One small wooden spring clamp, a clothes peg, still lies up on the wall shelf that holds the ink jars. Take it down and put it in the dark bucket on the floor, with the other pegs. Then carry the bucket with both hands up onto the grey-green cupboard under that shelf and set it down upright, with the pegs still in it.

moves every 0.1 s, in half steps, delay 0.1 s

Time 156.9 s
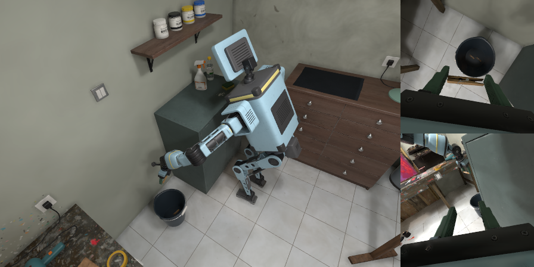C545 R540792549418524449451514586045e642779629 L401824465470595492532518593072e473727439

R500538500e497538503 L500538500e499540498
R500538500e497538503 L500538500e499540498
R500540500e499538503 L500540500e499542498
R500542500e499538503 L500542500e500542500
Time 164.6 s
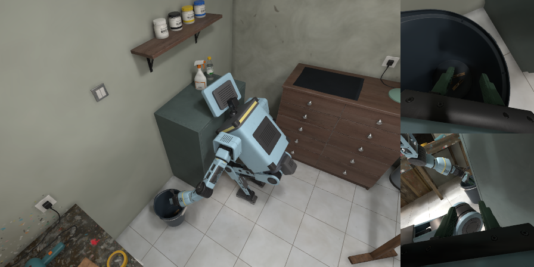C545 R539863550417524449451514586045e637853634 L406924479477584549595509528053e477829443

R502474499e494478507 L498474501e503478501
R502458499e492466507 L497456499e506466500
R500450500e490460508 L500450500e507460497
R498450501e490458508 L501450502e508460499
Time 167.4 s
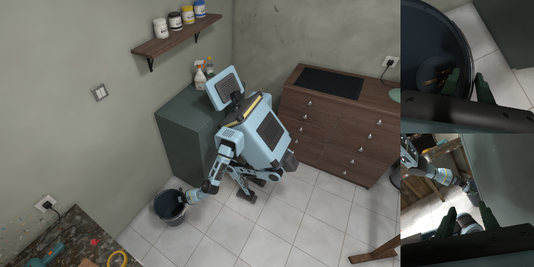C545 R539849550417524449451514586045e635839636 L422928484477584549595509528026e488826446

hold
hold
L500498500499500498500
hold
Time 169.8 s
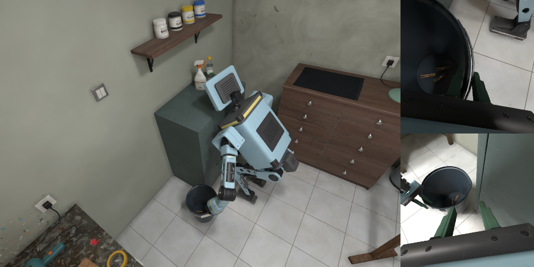C545 R504874521431569478462491592045e589855591 L496928461519585550587509451020e516811425

R478540481499494492500 L571498477502526499500
R480540482495492491500e467494504 L564498482500528500500
R481542484493492492500e460494518 L559498486499528498500
R484546487493490492500 L553498493499526498500
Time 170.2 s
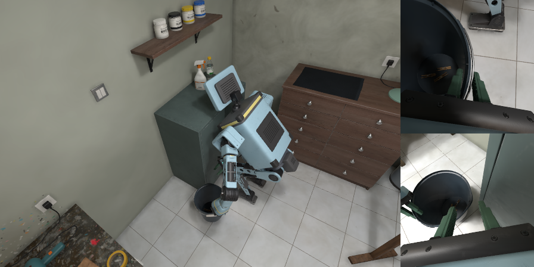C545 R498883516436573475458495591045e582854589 L511928456529585545575509434020e519809423

R489548489491490493500 L549498499500524500500
R492548490491490493500e473494519 L543498507501526497500
R490548491491490493500e462492525 L535498512501526497500
R490548491491490493500e466492517 L529498519502524499500
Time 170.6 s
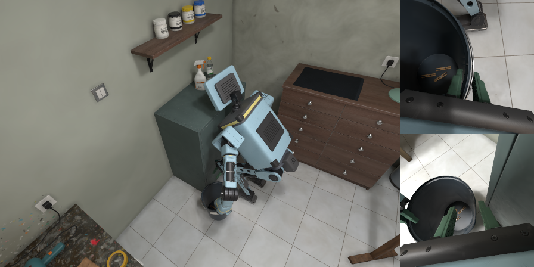C545 R496893514442574466452503588045e575852592 L522928456537585538561509421020e518807422

R493548492491490493500e474492510 L533498526501526497500
R493542492492490495500e470488511 L534502532501530497500
R492538495493492494500e464486514 L529504536501528497500
R494534496493492494500 L524506536503522497500
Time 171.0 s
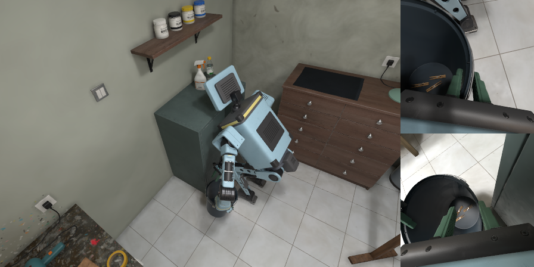C545 R493903512449574457446511584045e568850595 L527927459543585530546508412022e514807423

R494528496496494495500 L523506532502518495500
R497518497497496497500 L521510526502514493500
hold
L515512516501514491500
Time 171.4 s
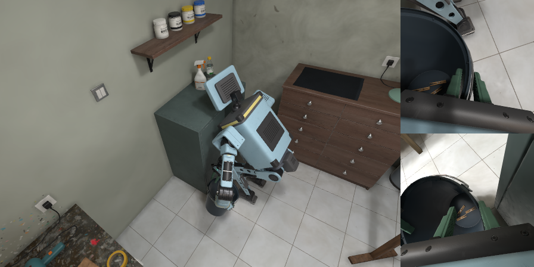C545 R492908511452574453443515581046e564848596 L529926463542586528539510409023e512806423

L514514514
hold
R507510495 L514512514501512491500
R511498494 L512502508502512489500
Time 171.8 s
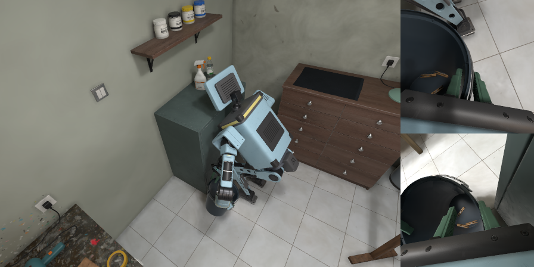C545 R491908512452574453443514581046e564849596 L529926463543586528539510408023e512806423

R512484493 L511490500504512483500
R508480493 L516486498506510472500
R505488496 L524488495510510464500
L527494498513510461500
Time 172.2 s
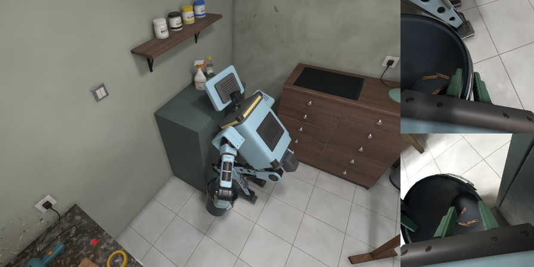C545 R493905511453574452443516581045e564849597 L528925463547583529539511408023e511807423

L529500502512510459500
L531506508510510460500
L531512509510512464500
L533518513
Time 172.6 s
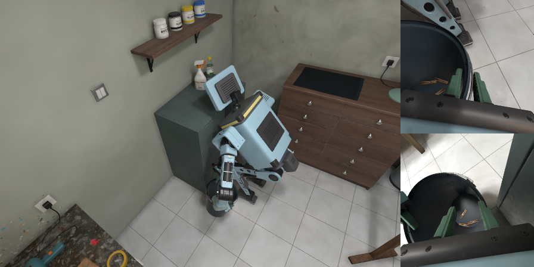C545 R494905510453574452443516581045e564849597 L528925461557574535541511409023e512811425

L534518517
L535518519505514473500
R499500498
hold
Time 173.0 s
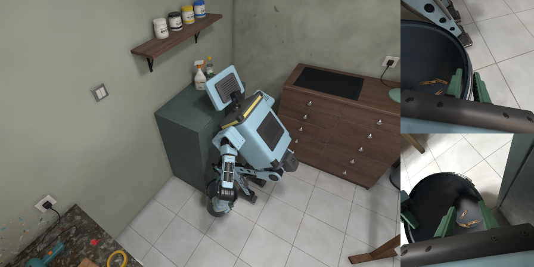C545 R494905510453574452443516581045e564849597 L528925461558573536541512410022e513812425

hold
hold
Re512506491
Re526510484
Re527510481
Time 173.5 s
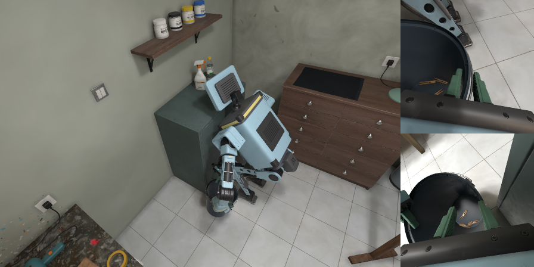C545 R494905510453574452443516581045e565849596 L528925461558573536541512410022e513812426

hold
hold
hold
Re491496505
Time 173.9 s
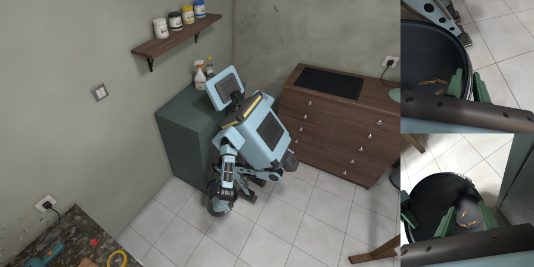C545 R494905510453574452443516581045e569850594 L528925461558573536541512410022e513812426

Re477492517
Re464488524
Re462484523
R499500503501500502500e465484522 L534516521
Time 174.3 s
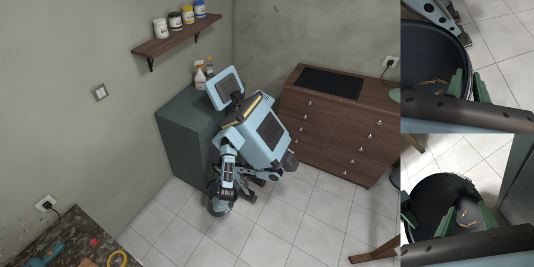C545 R494905510453574452443516581045e564849597 L528925461558573536541512410022e513812426

R497500514505502507500e483492522 L531514520503512475500
R492500524506506511500e501502519 L530514516505510479500
R488502530506506515500 L524512512504508483500
R487508527505504518500 L519510510504506488500
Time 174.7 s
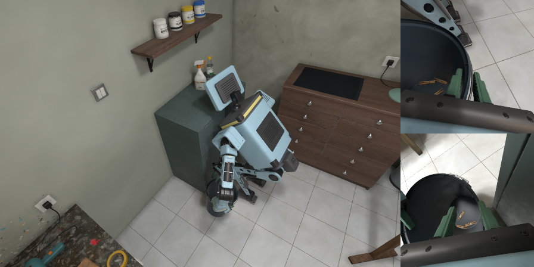C545 R493904513449573455444511582045e560847601 L528926461558573536541512410022e513812425

R482522509497496514500 L514506508502506493500
R478536493488490509500 L510504505500504496500
R474540488488486509500 L507502502501504497500
R477538483489486511500 L505502502501504497500
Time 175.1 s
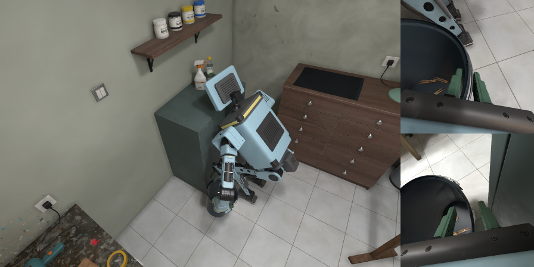C545 R489909516442567453442507581045e562848602 L528926460556574537542513410022e514811425

R481530484492490514500
R489520487496494512500 L507502502502504495500
R496510495498498507500
hold
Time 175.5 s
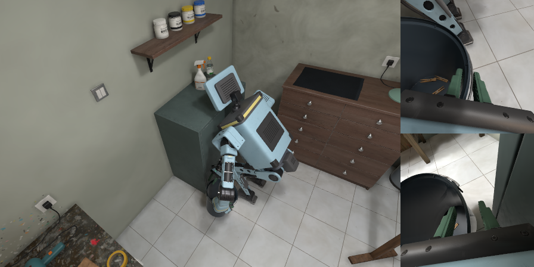C545 R485916512441559444435506576045e561847595 L528926460555575537542514410022e514811425

R500502500
hold
hold
R501500502500500500460
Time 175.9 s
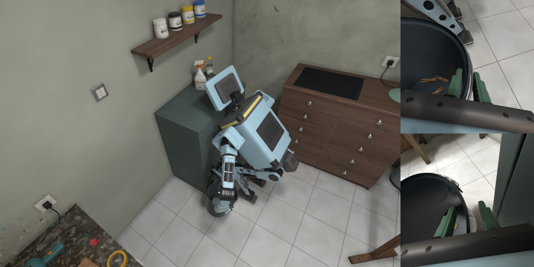C545 R485916512440558444435506576045e561847594 L528926460555575537542514410022e514811425

R500500500500500500460
R500500500500500500460
R502500499500500500471
hold
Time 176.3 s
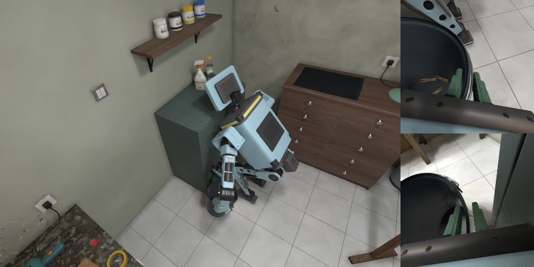C545 R485916512440558444435506576015e561847594 L528926460555575537542514410022e514811425

R499502503
hold
hold
L510502505500504496530
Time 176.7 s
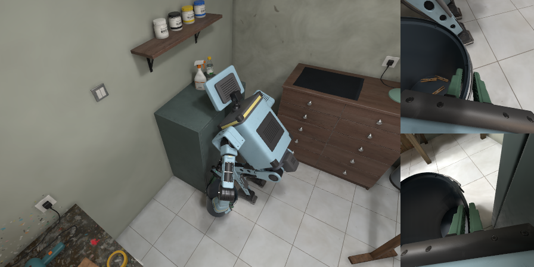C545 R485916512441558444434505575010e561847594 L527926460555575538542514410022e514811425

hold
hold
hold
L498502501500500500500
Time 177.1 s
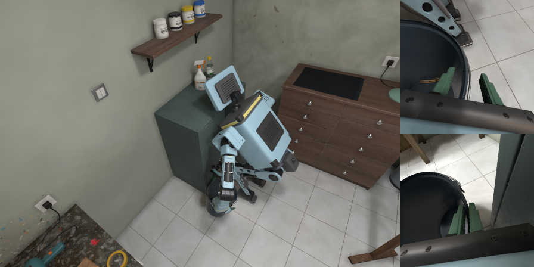C545 R485916513440558445435505576010e561847594 L529926460556574537541514410052e514811425

L492502497495498508500
L487504494491498521500
L486506492487500528500
L486506492486500531500
